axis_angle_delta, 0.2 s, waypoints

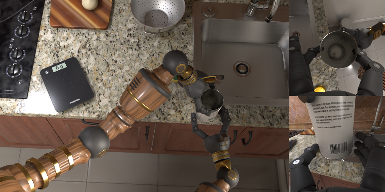R 776 68 175, 50 87 1, 87 -50 0, 84, tips 0 -52 145, 23 50 147, 0 50 147, -23 50 147. L 780 85 273, 31 -53 -79, -86 -50 0, 69, tips 0 48 145, 23 -89 140, 0 -39 146, -23 -89 140. Camera 283 -82 1379, 28 27 -92, 73 -68 2

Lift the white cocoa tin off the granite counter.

right position: 0.2 0.3 0.0; rotation: -0.91 0.35 -0.22 0.2; gripper: 7.1; thumb: 0.0 0.4 0.0; index: 0.0 -1.1 0.0; middle: 0.0 -1.1 0.0; ring: 0.0 -1.1 0.0
left position: -0.1 0.0 0.1; gripper: 5.4; thumb: 0.0 -3.7 -0.8; index: 0.0 -0.1 0.0; middle: 0.0 5.1 -2.1; ring: 0.0 -0.1 0.0
